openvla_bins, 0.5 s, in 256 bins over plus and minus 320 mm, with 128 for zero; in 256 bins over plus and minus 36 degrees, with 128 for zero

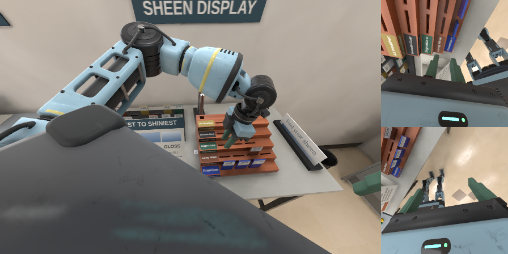R 363 135 208, 0 68 74, 84 40 -37, 110. L 133 53 471, -20 68 71, 8 73 -68, 28. Base. Head 33 47. Camera 589, 0 -68 -73

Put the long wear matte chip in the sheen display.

128 128 128 128 128 128 255 86 100 146 128 137 120 72 128 128 128 128 128
